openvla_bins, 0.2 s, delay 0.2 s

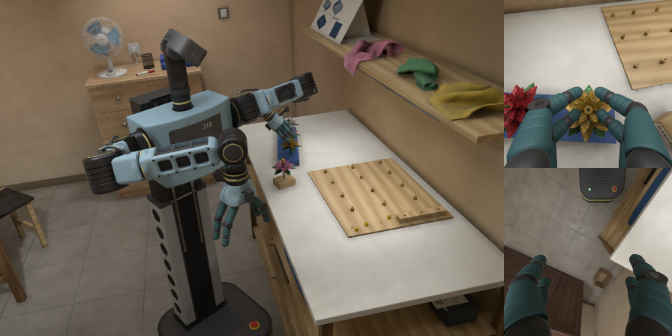R -25 144 1046, 8 87 48, 76 -37 53, 112, tips 19 -66 131, 19 66 131, -19 66 131, -19 -66 131. L 180 -146 1949, 71 62 34, -1 49 -87, 15, tips 19 16 131, 19 -15 130, -19 -19 131, -19 20 131. Base. Camera 956, -8 -87 -48

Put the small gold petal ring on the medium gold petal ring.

128 128 128 128 128 128 255 128 128 128 128 128 128 128 128 128 128 128 128 132 126 110 129 140 135 74 128 128 128 128 128 128 128 128 128 128 128 128 128 128 128
